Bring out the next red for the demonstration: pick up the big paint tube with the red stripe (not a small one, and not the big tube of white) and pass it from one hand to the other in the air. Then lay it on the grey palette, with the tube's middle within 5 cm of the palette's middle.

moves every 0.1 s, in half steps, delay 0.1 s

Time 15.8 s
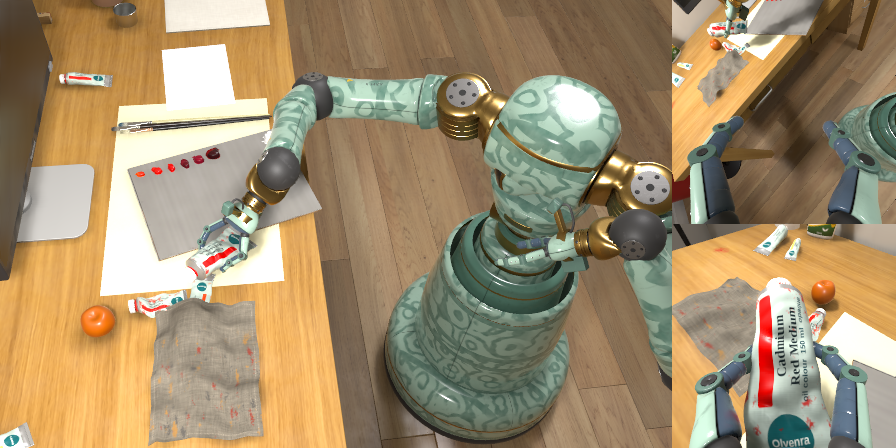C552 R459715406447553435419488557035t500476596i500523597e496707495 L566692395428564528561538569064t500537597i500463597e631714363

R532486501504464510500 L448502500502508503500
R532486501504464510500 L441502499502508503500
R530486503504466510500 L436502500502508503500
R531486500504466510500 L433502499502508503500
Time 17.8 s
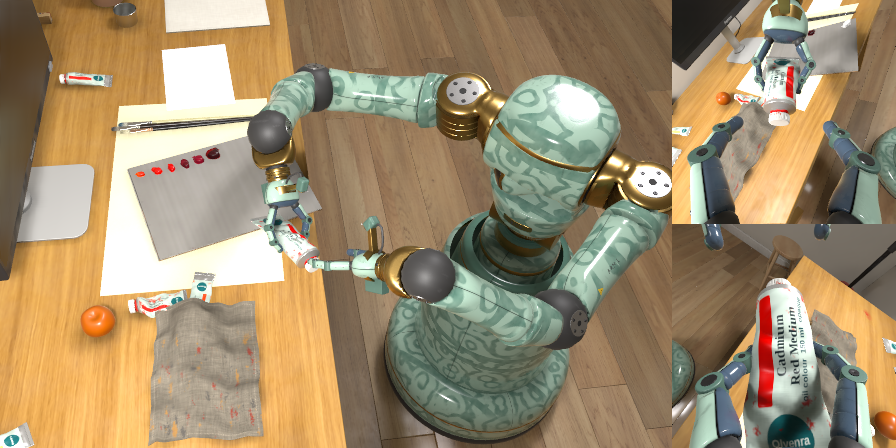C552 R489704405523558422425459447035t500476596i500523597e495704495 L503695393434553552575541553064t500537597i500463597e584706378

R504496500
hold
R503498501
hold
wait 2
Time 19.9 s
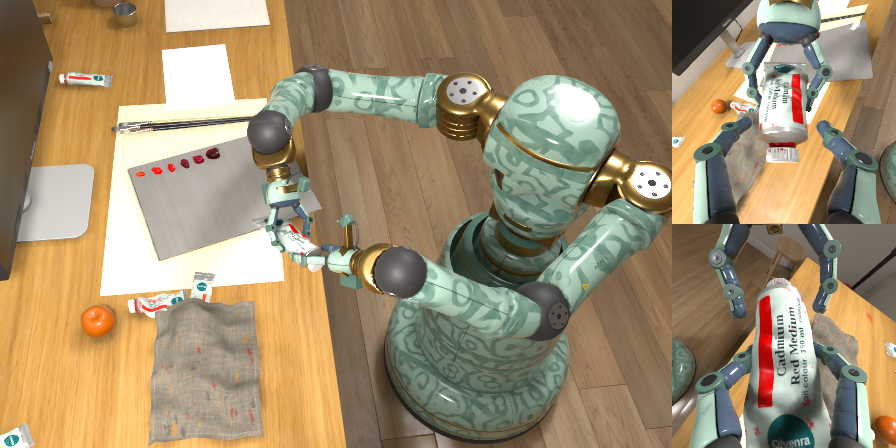C552 R489704405524558422426460447035t500476596i500523597e495704495 L494702400432550553573542554054t500533597i500468597e579709383

L489510512
L495504508
hold
hold
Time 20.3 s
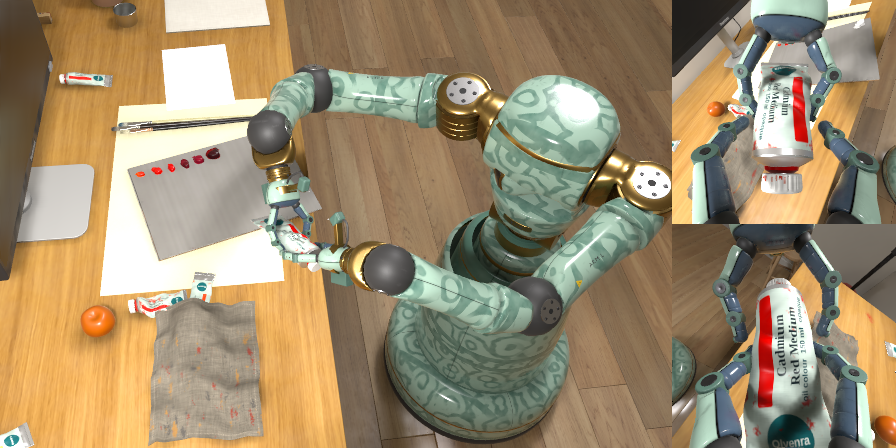C552 R489704405524558422426460447035t500476596i500523597e495704495 L492703402432550553573542554055t500533597i500467597e578710384

Lt500493500i500505500
Lt500487500i500512500
hold
Li500512500
Rt500521494i500466482 Lt500495499i500508499
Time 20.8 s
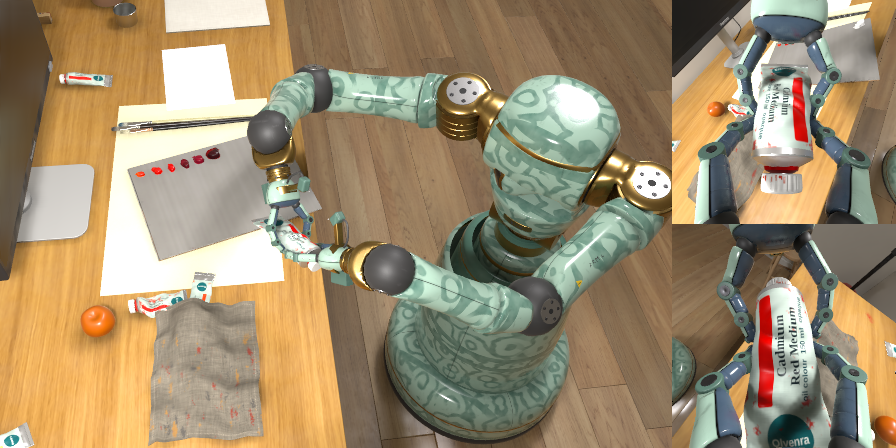C552 R489704405524558422426460447035t500476596i500523597e495704495 L492703402432550553573542554038t500524597i500475597e578710384

Lt500484495i500524492
Lt500473488i500536481
Lt500471486i500539477
Lt500470485i500540476
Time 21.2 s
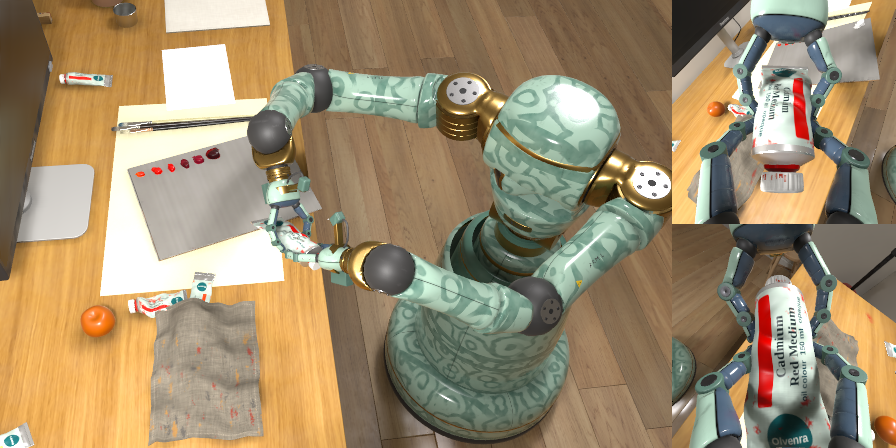C552 R489704405524558422426459447035t500476596i500522596e495704494 L492703402432550553573541554034t500522596i500477596e578710384

Lt500471486i500539477
hold
hold
Rt500511498i500481494
Rt500499500i500499500
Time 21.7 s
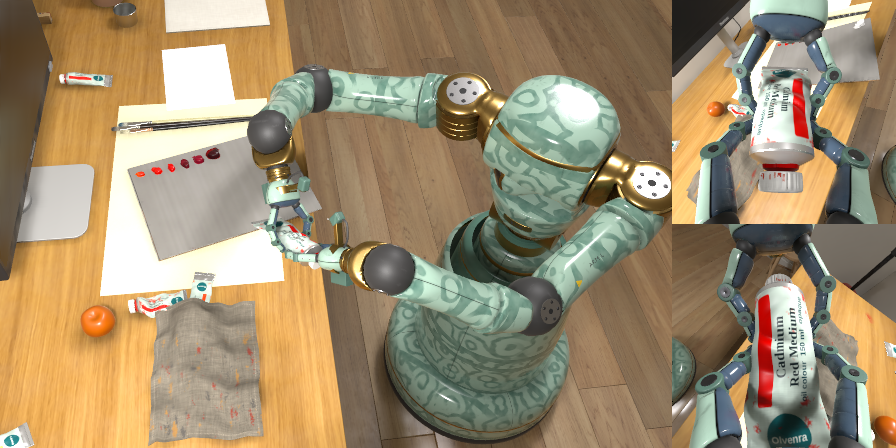C552 R489704405524558422426459447035t500476596i500522596e495704494 L492703402432550553573541554033t500521596i500477596e578710384

Rt500498500i500502500
Rt500496500i500504500
Rt500491500i500510500
Rt500484500i500517500
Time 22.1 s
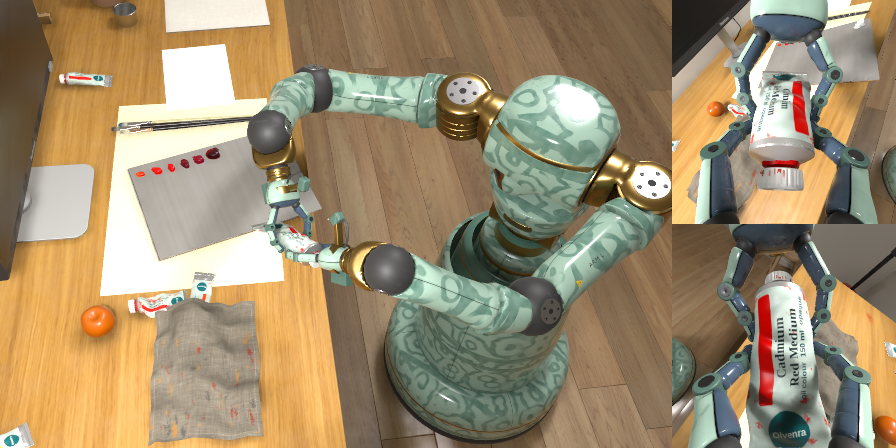C552 R489704405524558422426460447045t500471596i500527597e495704495 L492703402432550553573542554033t500521596i500477596e578710384

Rt500489500i500513500
hold
Ri500502500
hold
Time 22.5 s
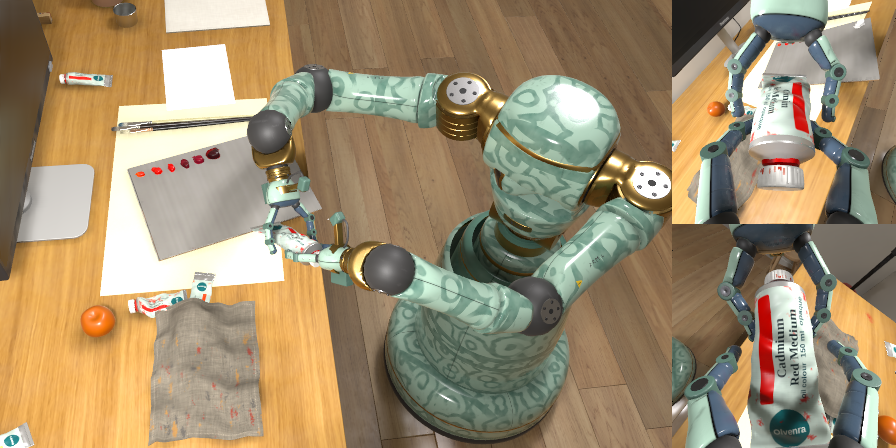C552 R489704405524558422426460447069t500460596i500540597e495704495 L492703402432550553573542554033t500521596i500477596e578710384

hold
Ri500499500
R501494506
R498486515
R493474530
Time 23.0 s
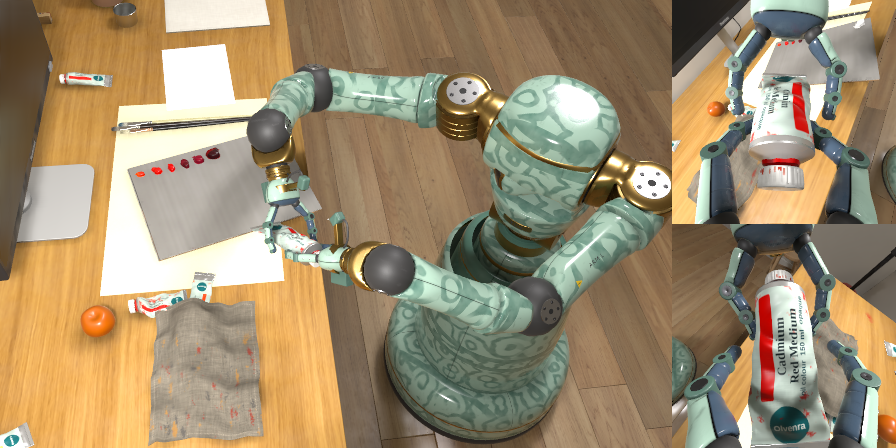C552 R488703407524558422426459447068t500460596i500539597e495703495 L492703402432550553573542554033t500521596i500477596e578710384

R486460546
R478448556 L503500505
R474442556 L501504516504498500500
R476450545 L496510531508492497500
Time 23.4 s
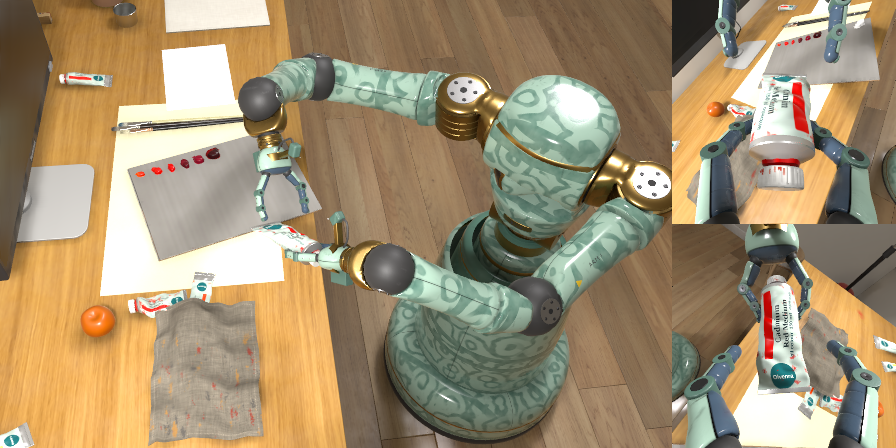C552 R484693417524558422426459447068t500460596i500539597e497700500 L492704403432550553573541555033t500521596i500477596e578710385

R483464529 L491518546511488495500
R492478517 L487528562516484495500
R498490508 L485534578519482493500
L482538589522478491500e483542541
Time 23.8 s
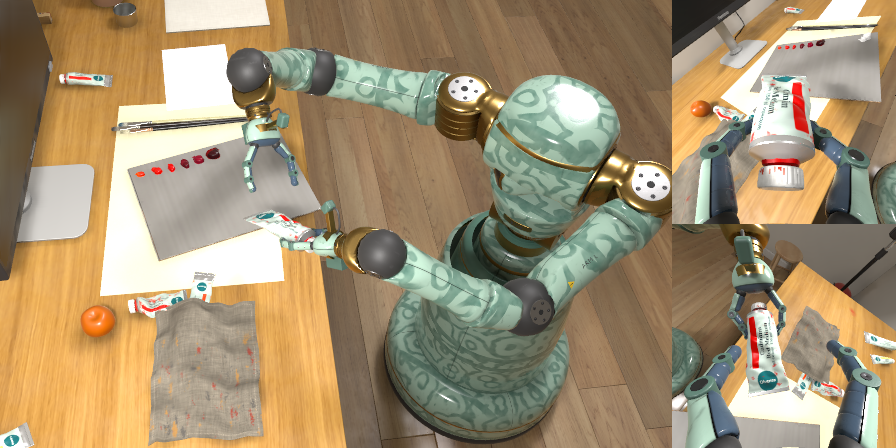C552 R481688422524558422426460447068t500460596i500539597e497699500 L488710416428548551568531567033t500521596i500477596e577716388

L479540595525476491500
L479542598525476491500e482528547
L481542597525476491500e482514542
L482546589524478492500e481508538
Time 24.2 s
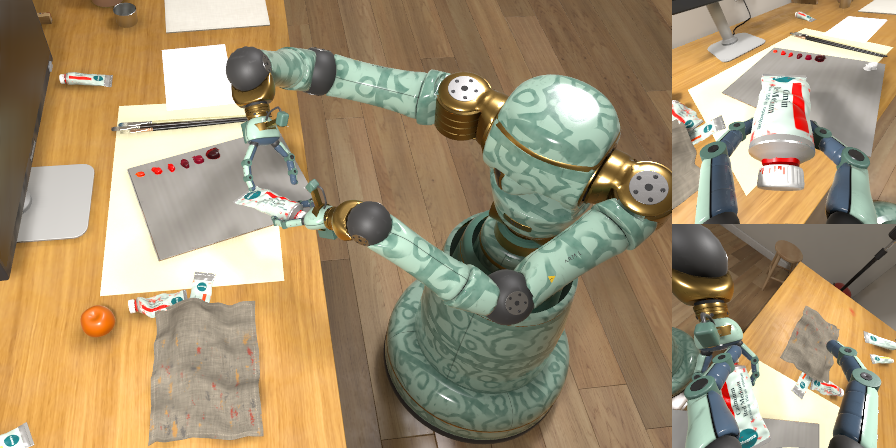C552 R481688422524558422426459447068t500460596i500539597e497699500 L483719436423544546556513582033t500521596i500477596e573723398

L483548574521480492500e482512539
L485546554516484492500e486508535
L492542536510490496500e492506524
L496534519
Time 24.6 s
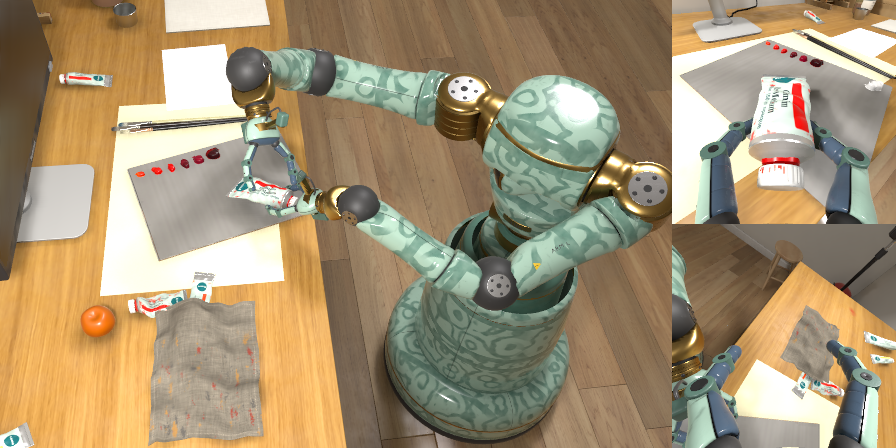C552 R481688422524558422426459447068t500460596i500539597e497699500 L479730448420543542546500589033t500521596i500477596e570725404

L498528508
L499522503
L501520502
L501512502
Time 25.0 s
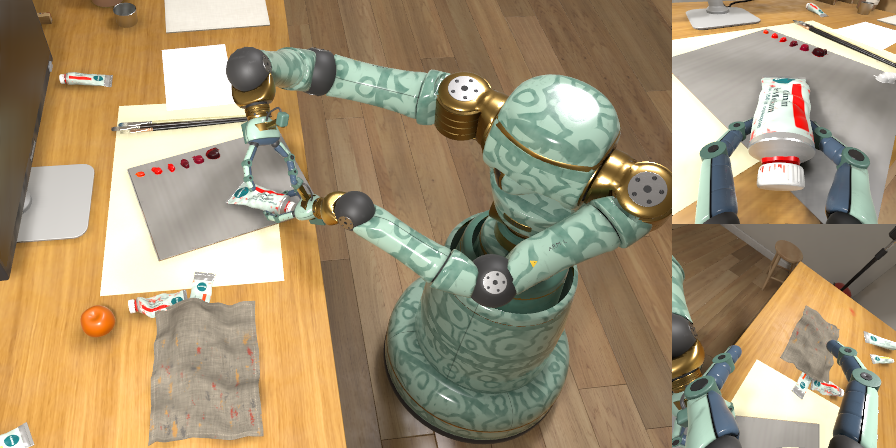C552 R481688422524558422426460447068t500460596i500539597e497699500 L478735450420542542546500589033t500521596i500477596e570727406

L501504502
L503500501
hold
hold
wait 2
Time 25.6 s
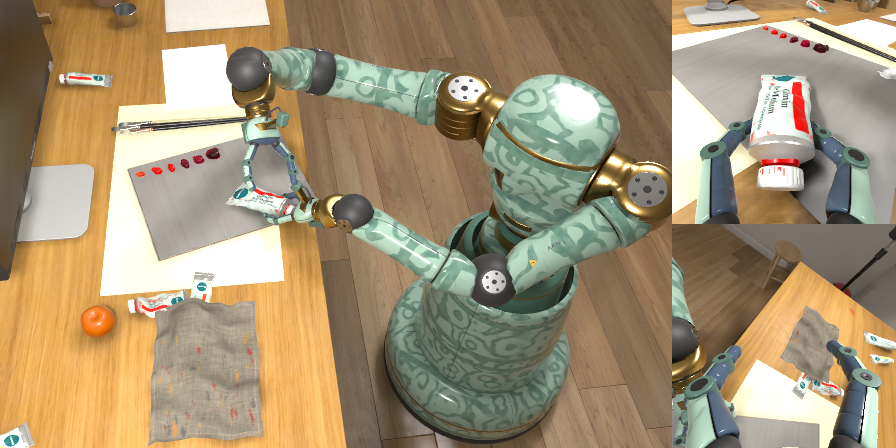C552 R481688422524558422426460447068t500460596i500539597e497699500 L478736450420542542546500589033t500521596i500477596e570727407

R503498498
hold
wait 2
Lt500485495i500524492
Lt500501500i500501500
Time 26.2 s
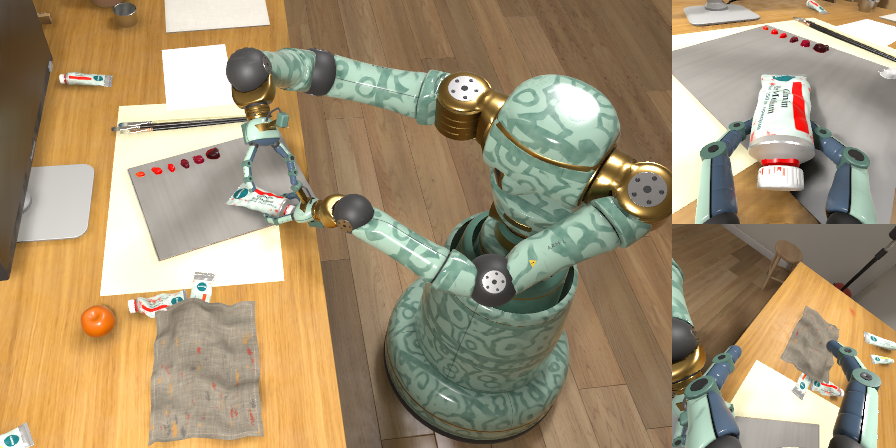C552 R481688422524558422426460447068t500460596i500539597e497699500 L478736450420542542546500589033t500521596i500477596e570727407

Lt500502500i500498500
Lt500504500i500496500
Lt500505500i500495500
Lt500506500
Lt500503500i500498500
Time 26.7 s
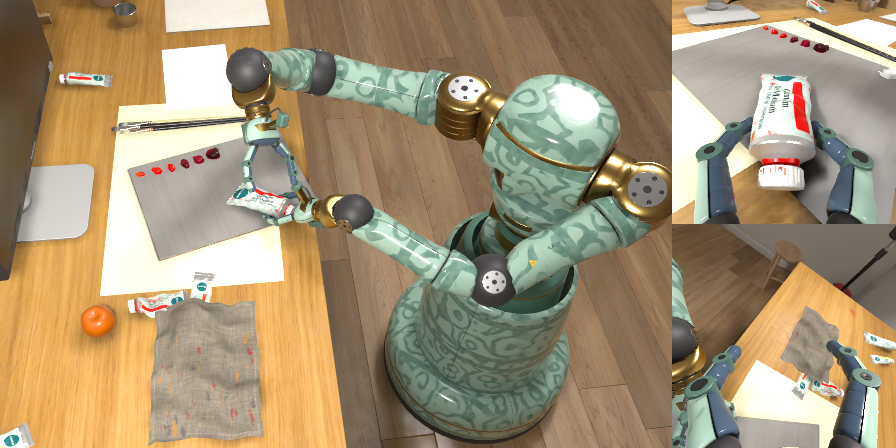C552 R481688422524558422426460447068t500460596i500539597e497699500 L478736450420542542546500589043t500526596i500472597e570727407

hold
L511496498501500502500
L521494492502500503500t500500501
L536492482503500505500
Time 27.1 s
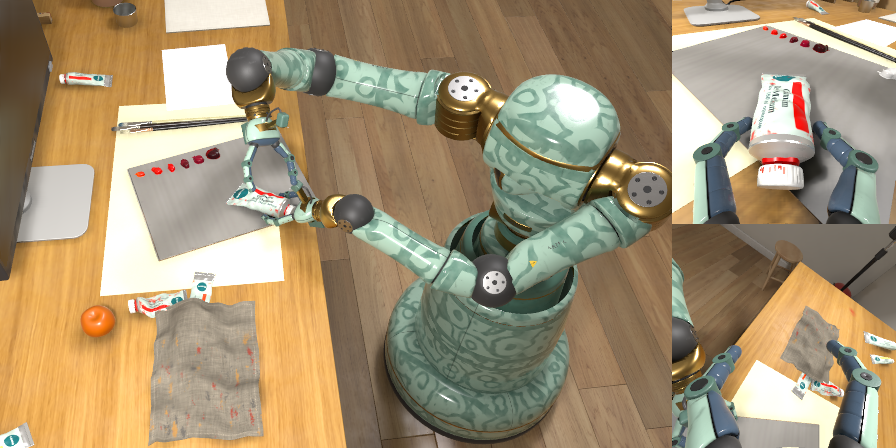C552 R481688422524558422426460447068t500460596i500539597e497699500 L479736449419542542546500589047t500529596i500471597e572728405

L552490474504500510500
L555490475504498510500
L544492480504498507500
L528494487503500505500
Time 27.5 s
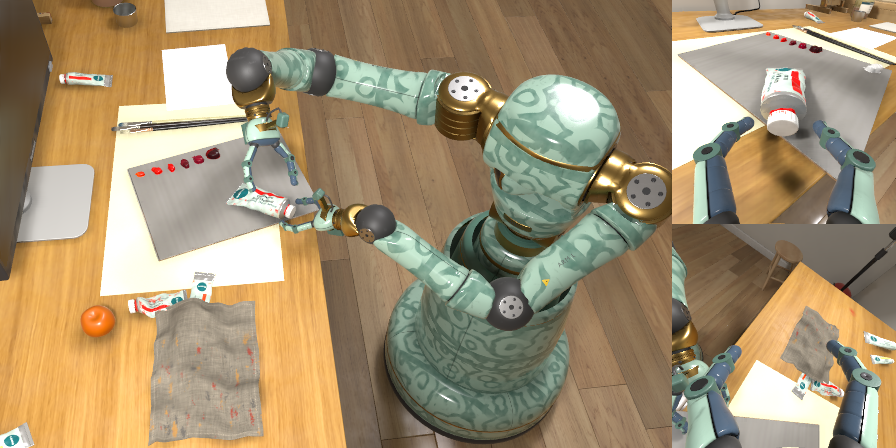C552 R481688421524558422426460447068t500460596i500539597e497699500 L489734444417536542545500589047t500529597i500471597e580734397

L514496496
hold
L503498501
hold
Lt500489500i500512500
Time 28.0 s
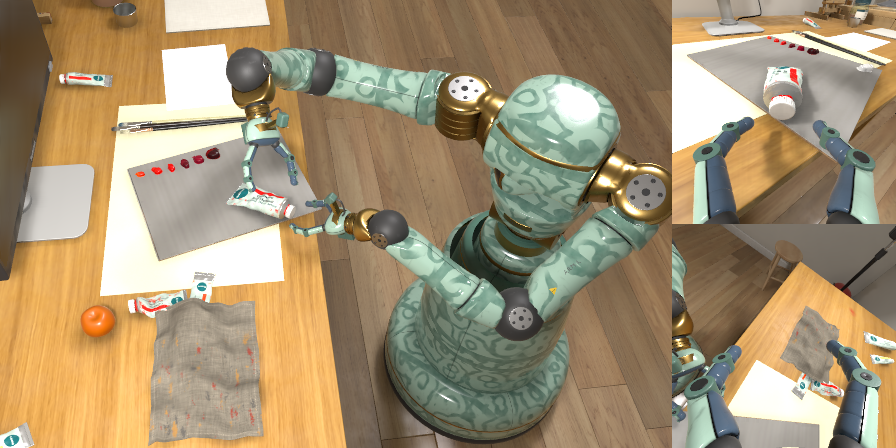C552 R481688422524558422426460447068t500460596i500539597e497699500 L491734443416534543546500589047t500529597i500471597e581735396

hold
Lt500488500i500512500
Lt500495499i500507500
Lt500490497i500512496
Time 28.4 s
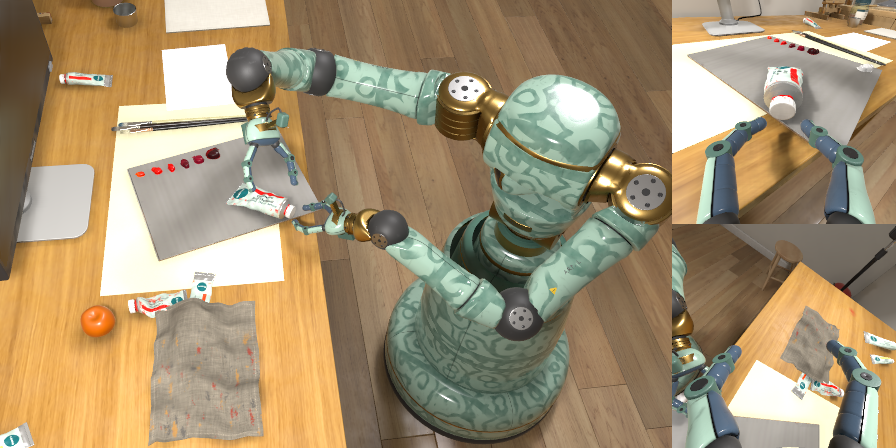C552 R481688422524558422426460447068t500460596i500539597e497699500 L491734443416534543546500589023t500517597i500483597e581735396

Lt500495500i500504500
Lt500491497i500511496
Lt500484492i500522488
Lt500497499i500504499
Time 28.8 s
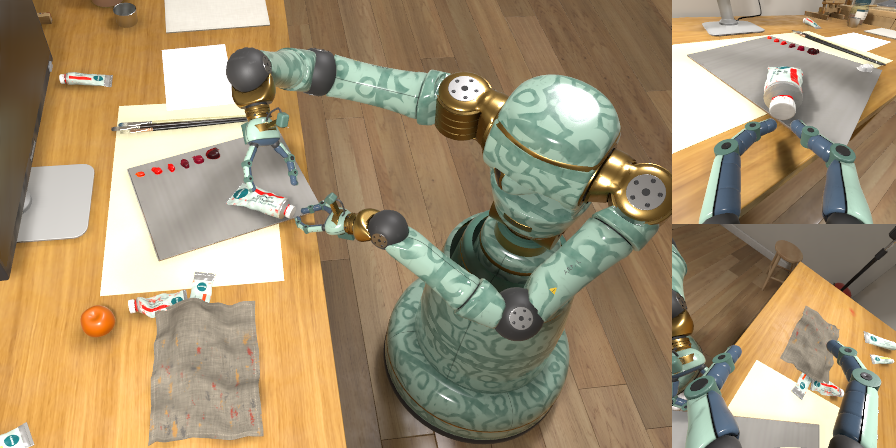C552 R481688422524558422426460447068t500460596i500539597e497699500 L491734443416534543546500589000t500506593i500495593e581735396

Lt500506503i500493504
hold
hold
L494498506
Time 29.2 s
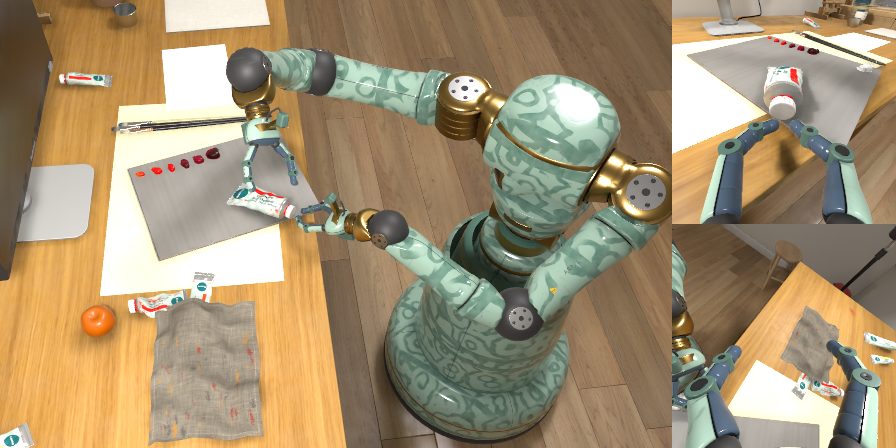C552 R481688422524558422426460447068t500460596i500539597e497699500 L491734443416534543546500589011t500511596i500489597e581735396

L485498510
L478498514
L473496517
L470498516
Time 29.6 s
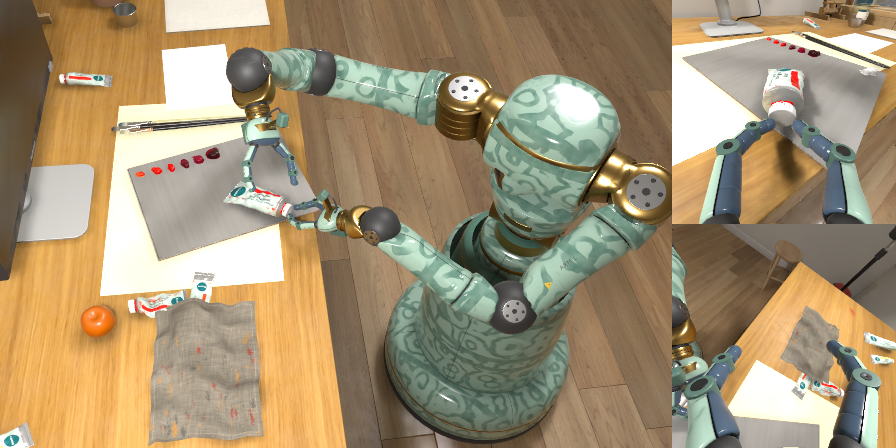C552 R481688422524558422426460447068t500460596i500539597e497699500 L486734446416534543546500589012t500512596i500489597e577733400

L470498516
L471498518
L471498518
L475498516
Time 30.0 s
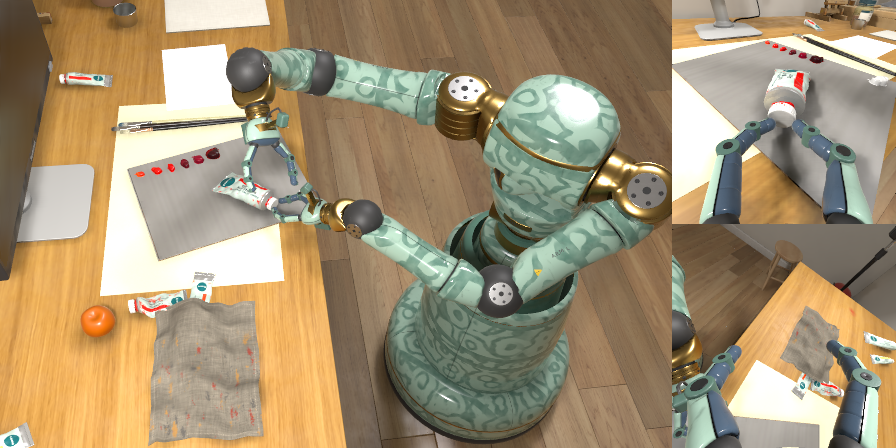C552 R481688422524558422426460447068t500460596i500539597e497699500 L479734449416534543546500589012t500512596i500488597e572729405

L481498512e481474514
L493496507
hold
L503498501
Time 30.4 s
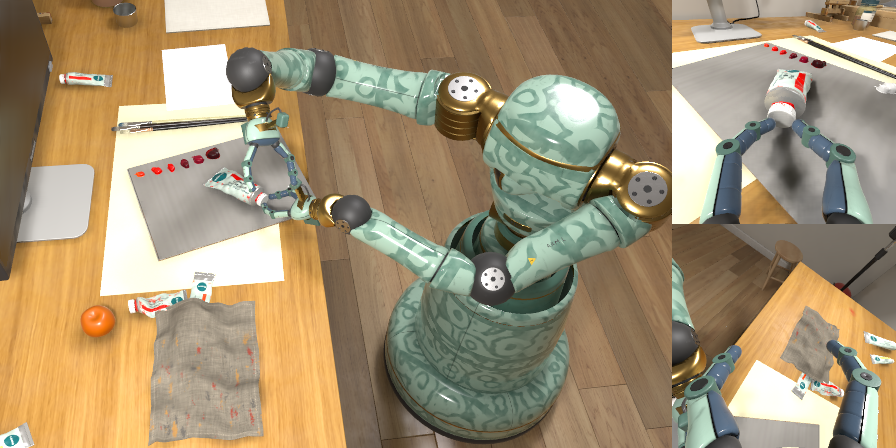C552 R481688422524558422426460447068t500460596i500539597e497699500 L476734451416534543546500589012t500512596i500488597e570726407

hold
hold
L506496501t500501500i500499500
L516492495t500515500i500487500
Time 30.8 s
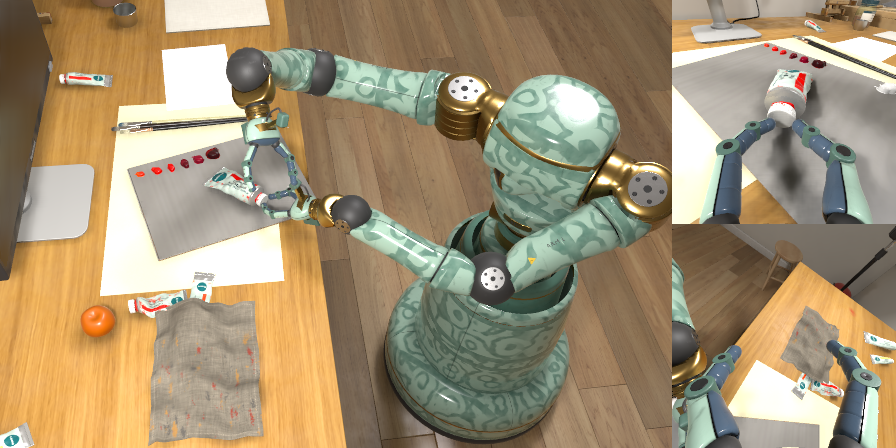C552 R481688422524558422426460447068t500460596i500539597e497699500 L476734451416534543546500589013t500512596i500488597e570726407

L530486488t500522500i500479500
L547472478t500519500
L562456471
L569448466
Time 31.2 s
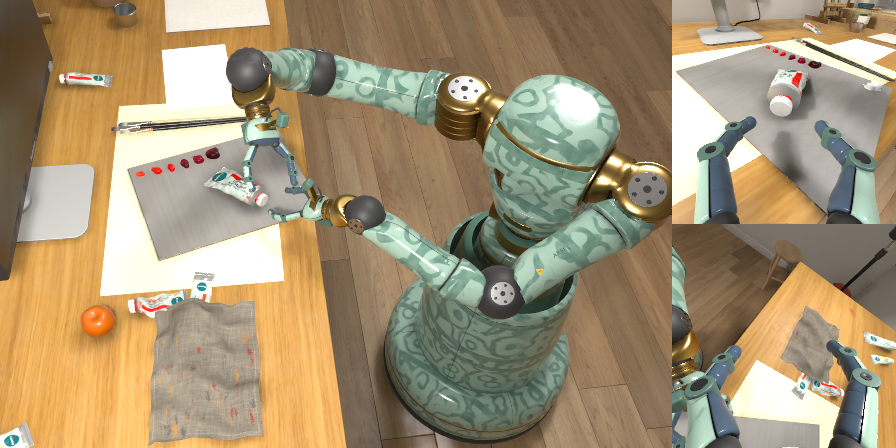C552 R481688421524558422426460447068t500460596i500539597e496699500 L485729446416534543546500589052t500533597i500470597e575728398

L567448468
L551458475
L533472484
L517486494
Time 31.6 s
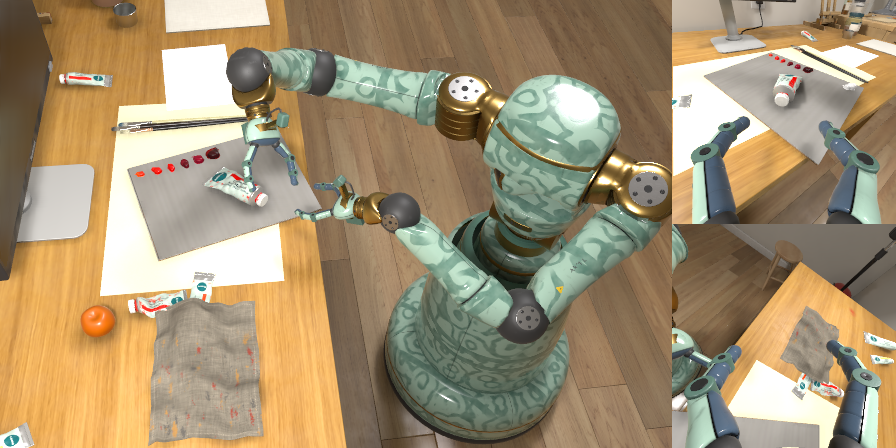C552 R481688422524558422426460447068t500460596i500539597e497699500 L495720441416534543546500589055t500533597i500468597e580727390

hold
hold
hold
hold
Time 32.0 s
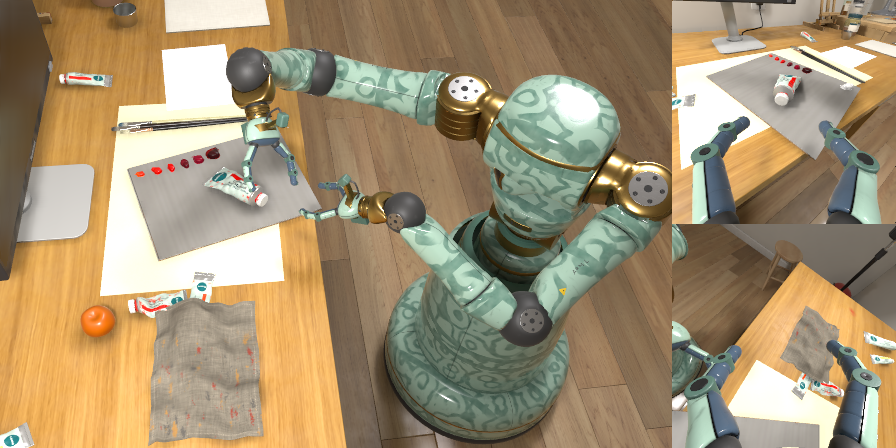C552 R481688422524558422426460447068t500460596i500539597e497699500 L496720441416534543546500589055t500533597i500468597e581727389

hold
hold
hold
hold
